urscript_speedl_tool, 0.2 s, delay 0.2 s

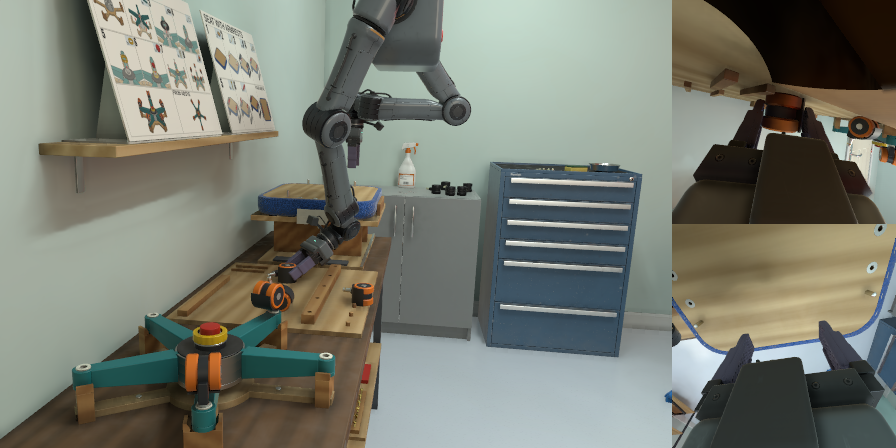R 65 162 1940, 0 100 0, 14 0 99, 94. L -117 434 1510, -73 57 -37, 44 0 -90, 54. Base. Camera 474, 1 19 98, 100 -3 0

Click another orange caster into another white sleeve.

speedl(in_tool([0.000, 0.000, 0.000, 0.00, 0.00, 0.00]), a=5) # right
rq_move(0) # right
speedl(in_tool([-0.100, -0.025, -0.029, 0.00, 0.00, 0.00]), a=5) # left
rq_move(136) # left
set_base([0.000, 0.000, 0.00])
